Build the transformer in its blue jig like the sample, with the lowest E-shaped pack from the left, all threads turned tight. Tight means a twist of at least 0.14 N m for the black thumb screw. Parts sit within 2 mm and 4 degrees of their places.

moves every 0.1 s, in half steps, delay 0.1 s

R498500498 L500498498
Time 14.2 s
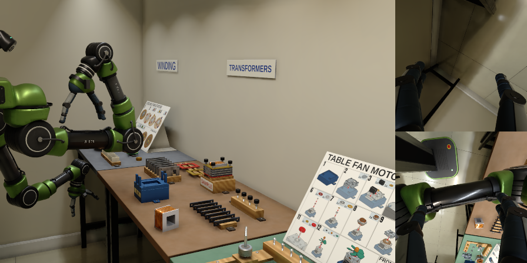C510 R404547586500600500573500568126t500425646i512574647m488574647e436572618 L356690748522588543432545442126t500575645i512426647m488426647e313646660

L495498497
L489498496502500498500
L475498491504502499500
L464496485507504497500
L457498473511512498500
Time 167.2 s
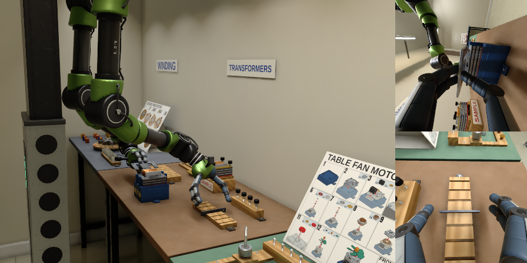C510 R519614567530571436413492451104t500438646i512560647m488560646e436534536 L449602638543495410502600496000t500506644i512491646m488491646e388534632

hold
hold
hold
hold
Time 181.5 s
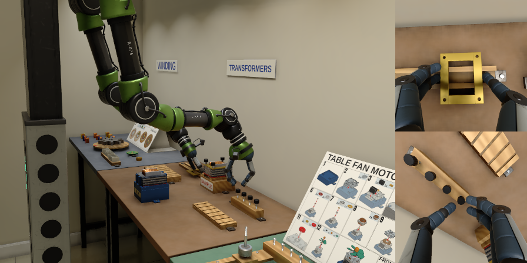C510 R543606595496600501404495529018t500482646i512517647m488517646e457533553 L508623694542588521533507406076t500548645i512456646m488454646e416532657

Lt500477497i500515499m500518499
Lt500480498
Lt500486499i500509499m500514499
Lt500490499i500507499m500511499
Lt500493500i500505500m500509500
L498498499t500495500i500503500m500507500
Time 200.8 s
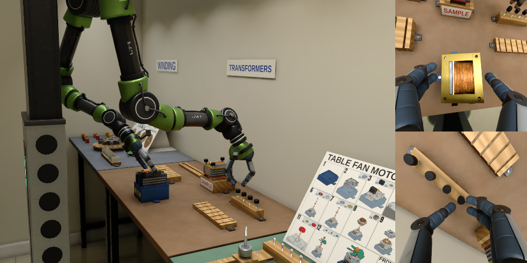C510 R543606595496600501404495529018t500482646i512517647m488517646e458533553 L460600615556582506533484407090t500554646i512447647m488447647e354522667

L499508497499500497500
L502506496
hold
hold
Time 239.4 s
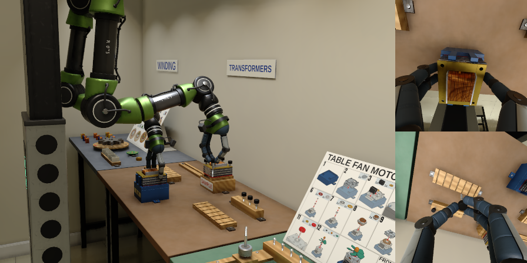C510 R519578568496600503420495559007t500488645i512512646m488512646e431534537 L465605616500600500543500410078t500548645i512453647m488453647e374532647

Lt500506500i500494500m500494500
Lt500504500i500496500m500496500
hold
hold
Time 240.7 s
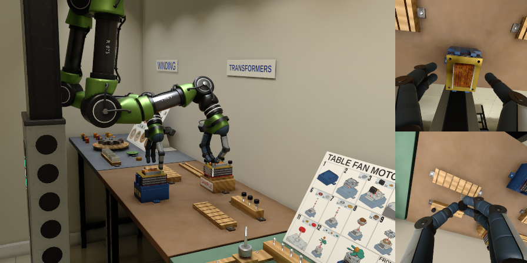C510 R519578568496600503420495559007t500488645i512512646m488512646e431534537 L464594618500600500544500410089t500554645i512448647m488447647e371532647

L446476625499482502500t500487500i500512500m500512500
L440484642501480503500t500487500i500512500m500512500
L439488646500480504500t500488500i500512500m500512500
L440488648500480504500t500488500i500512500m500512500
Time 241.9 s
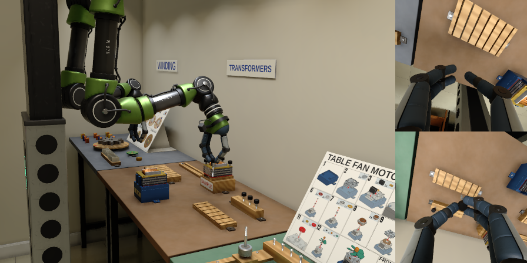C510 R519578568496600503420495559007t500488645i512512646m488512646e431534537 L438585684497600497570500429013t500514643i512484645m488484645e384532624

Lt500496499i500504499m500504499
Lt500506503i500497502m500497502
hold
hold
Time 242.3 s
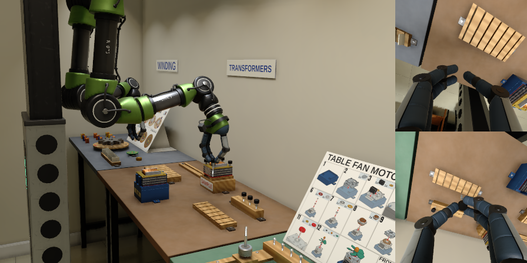C510 R519578568496600503420495559007t500488645i512512646m488512646e431534537 L435584690496600497572501431010t500513644i512486645m488486645e387533626

R486500511500488500500
R469500527500472500500
R443502555500446500500
R419502576502424501500
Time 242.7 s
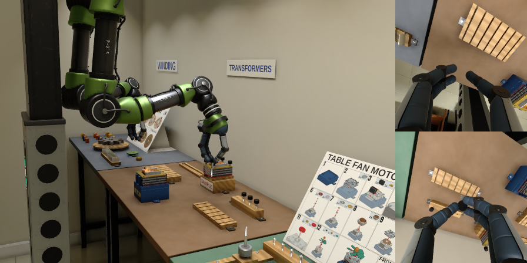C510 R517578570496600502416495555007t500488645i512512646m488512646e430534536 L435584690496600497572501431016t500517646i512484647m488484647e387533626

R399504594501406503500
R389504602501396503500
R382504607501390503500
R381504609501388503500
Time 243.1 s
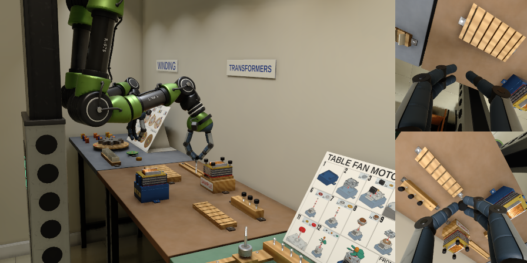C510 R502578584495600499401495510007t500488645i512512646m488512646e426532527 L435584690496600497572501431016t500517646i512484647m488484647e387533627

R384506608503390504500
R389508602503394504500
R406518585503410504500i500490496m500491497
R425526568503430504500
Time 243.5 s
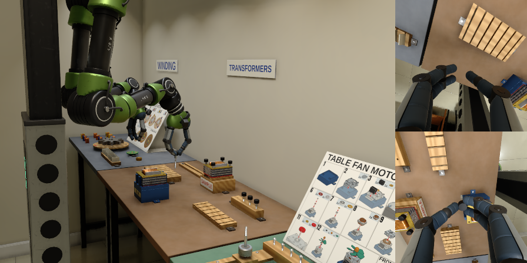C510 R483580602495600495414493449007t500488645i512512646m488512646e430531520 L435584690496600497572501431016t500517646i512484647m488484647e387533627

R453532542501458503500
R476534522501478503500
R489528508
R496518503
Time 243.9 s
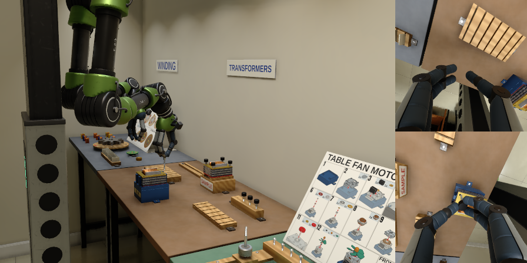C510 R474585611495600494434492425007t500488645i512512646m488512646e434532520 L435584690496600497572501431016t500517646i512484647m488484647e387533626

hold
hold
hold
hold
hold
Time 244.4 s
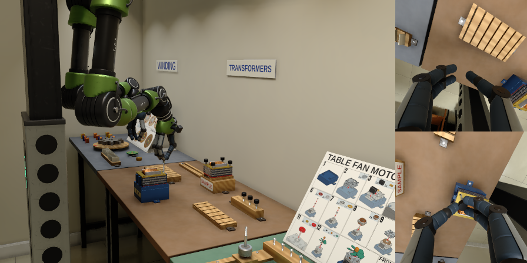C510 R474587611495600494435492425007t500488645i512512646m488512646e434532521 L435584690496600497572501431016t500517646i512484647m488484647e387533626

R499500497
R499500497501500498500
hold
R498502499
R498502499504500497500
R498504499
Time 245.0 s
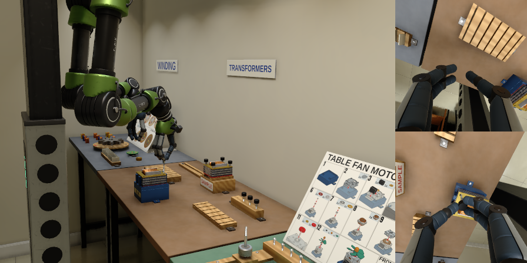C510 R474587611496600495435493425007t500488645i512512646m488512646e434531520 L435584690496600497572501431016t500517646i512484647m488484647e387533626

R498506499
R498508499
R498510499
R498510499
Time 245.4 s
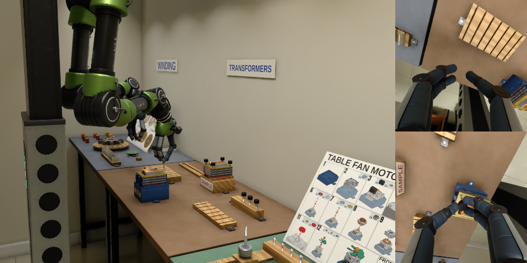C510 R473588611497600496435495424007t500488645i512512646m488512646e434531519 L435584690496600497572501431016t500517646i512484647m488484647e387533627

R499508497
R499506497
hold
R498502499
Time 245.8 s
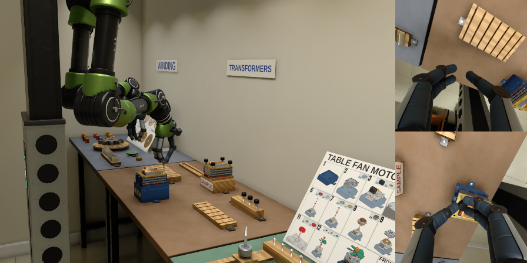C510 R473590611497600496435495424007t500488645i512512646m488512646e434531519 L435584690496600497572501431016t500517646i512484647m488484647e387533626

hold
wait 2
R498500499
R499504497
R499508497
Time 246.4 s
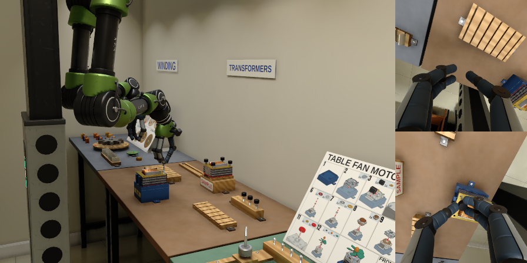C510 R473590611497600496435495424007t500488645i512512646m488512646e434531519 L435584690496600497572501431016t500517646i512484647m488484647e387533626

R499510497
R500512500
R500512500
R500510500
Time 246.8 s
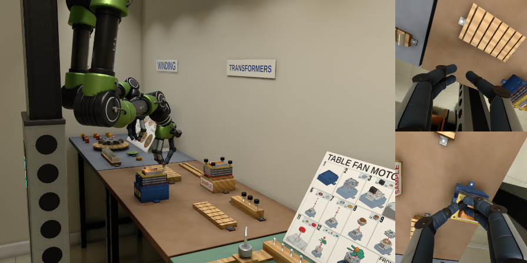C510 R473591611497600496435495424007t500488645i512512646m488512646e434531519 L435584690496600497572501431016t500517646i512484647m488484647e387533626

R499508497
R499504497
hold
hold
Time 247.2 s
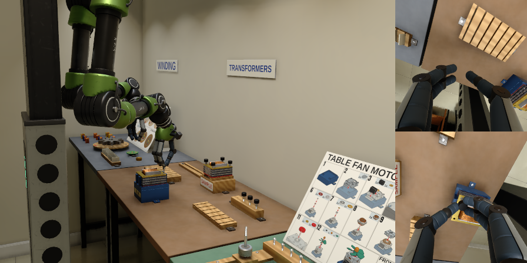C510 R474593611497600496435495424007t500488645i512512646m488512646e434531519 L435584690496600497572501431016t500517646i512484647m488484647e387533626

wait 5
R500504500
R500506500
R500510500
R499512497
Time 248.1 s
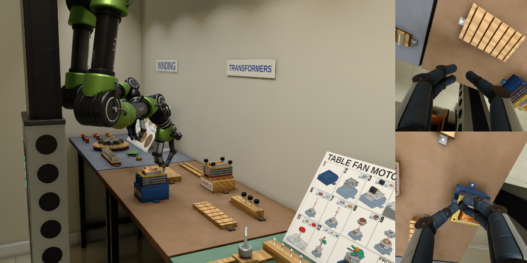C510 R474594611497600496435495424007t500488645i512512646m488512646e434531519 L435584690496600497572501431016t500517646i512484647m488484647e387533626

R499516497t500510497m500490496
R499516497
R498514499
R498512499
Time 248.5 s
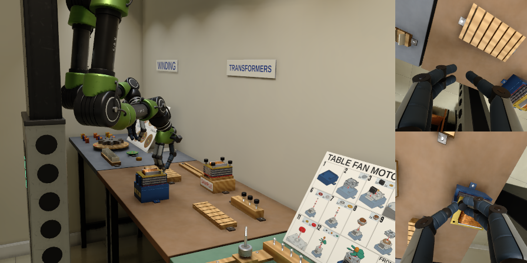C510 R474596611497600496435495424007t500488646i512512646m488512646e434531519 L435584690496600497572501431016t500517646i512484647m488484647e387533626

hold
R499504497500502500500
R501502498500514500500
R501504498500532500500
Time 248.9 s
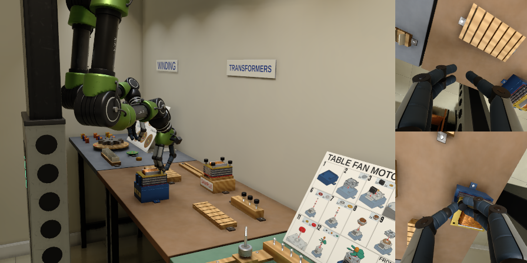C510 R474597611497600496434495425007t500487646i512511646m488512646e434531520 L435584690496600497572501431016t500517646i512484647m488484647e387533627

R500504496500560500500
R500502496498586499500
R501502494498612499500
R501502494498628499500
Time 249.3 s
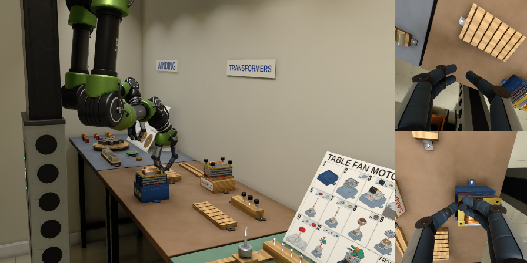C510 R474597611495600498409494460007t500487646i512511646m488512646e437532522 L435584690496600497572501431016t500517646i512484647m488484647e387533626

R501502494499638497500
R501502494499638497500
R499502493498632499500
R498502495498620499500t500511495
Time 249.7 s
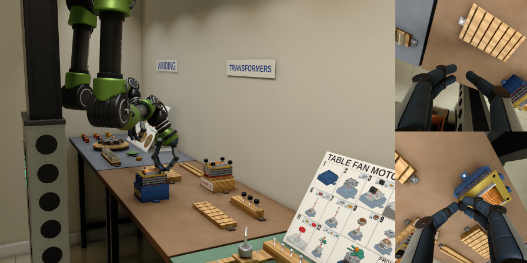C510 R474597610495600502406495535006t500488646i512511646m488512646e440534532 L435584690496600497572501431016t500517646i512484647m488484647e387533626

R498502495498596499500
R500502496498570499500t500508496i500493497m500493497
Rt500503499i500498499m500497499
R499502497500514500500t500499501i500501500m500501500
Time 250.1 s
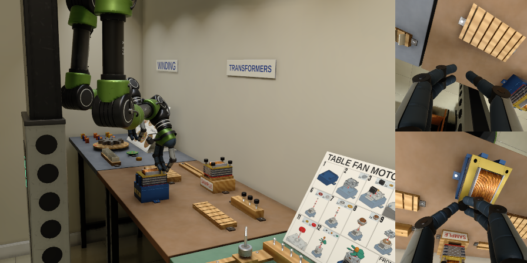C510 R474597610497600504431495572007t500488645i512512646m488513646e441535537 L435584690496600497572501431016t500517646i512484647m488484647e387533626

Rt500497501i500502500m500502500
Rt500496500i500503500m500503500
Rt500496500i500504500m500504500
Rt500495500i500505500m500505500
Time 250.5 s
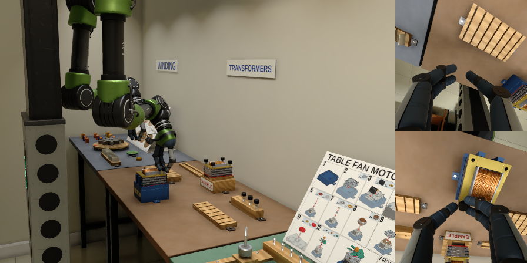C510 R474598610497600504432495573013t500484646i512515646m488516646e441535537 L435584690496600497572501431016t500517646i512484647m488484647e387533626

Ri500505501
Ri500505501m500501500
R500496500500496500500i500505501
R500494500500490500500i500506501
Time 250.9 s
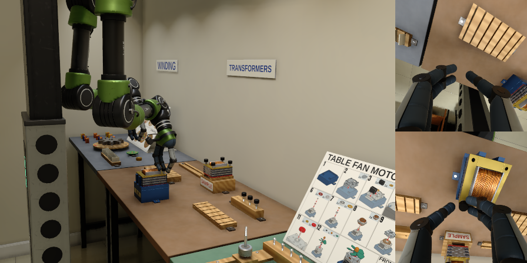C510 R474598610497600504432495573021t500480646i512517646m488519646e441535537 L435584690496600497572501431016t500517646i512484647m488484647e387533626

R500486500500474500500
R500476500500456500500i500499500
R505468498500440500500i500497500
R517464493500430500500
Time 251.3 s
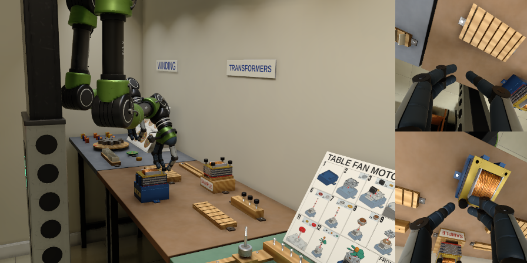C510 R474595610496600503420495560022t500480646i512521646m488519646e441535536 L435584690496600497572501431016t500517646i512484647m488484647e387533626

R541468484500440500500t500503499i500499500
R572480475501462498500t500506498i500498499m500497499
R604496464501488498500t500502499i500499500m500499500
R625510456499510497500t500499500i500499500
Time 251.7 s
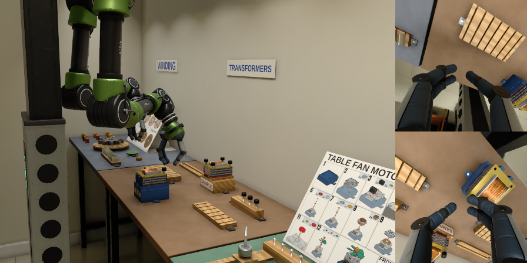C510 R482591608495600501406494533017t500484645i512519646m488518646e439534532 L435584690496600497572501431016t500517646i512484647m488484647e387533627

R639520451499524497500
R644524450499532497500t500498501
R647526449501534498500
R648526447501536498500
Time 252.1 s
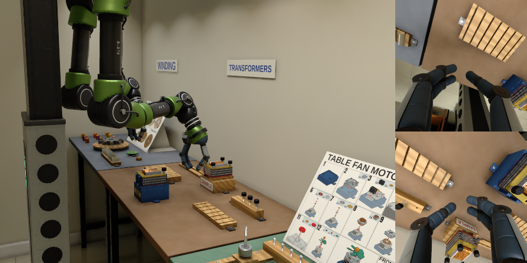C510 R505594600495600502411495544019t500482645i512518646m488518646e438535537 L435584690496600497572501431016t500517646i512484647m488484647e387533626

R648528447499536497500
R646526446499536497500
R640528450499534497500
R629530453499532497500
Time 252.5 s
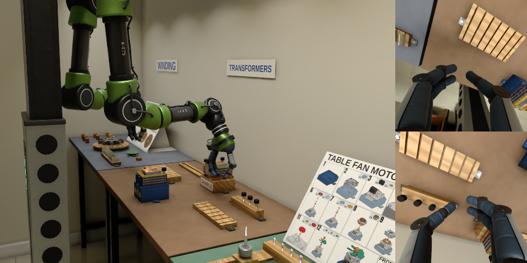C510 R529598591496600503421495561019t500481646i512518646m488518646e447535547 L435584690496600497572501431016t500517646i512484647m488484647e387533626

R604532464499526497500
R573534473499518497500
R542528482501512498500
R518520491
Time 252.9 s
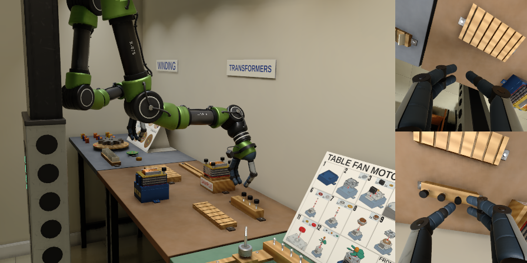C510 R546604586497600503430495571019t500481646i512518646m488518646e461533554 L436584690496600497572501431016t500517646i512484647m488484647e387533626

R506512496
hold
hold
hold
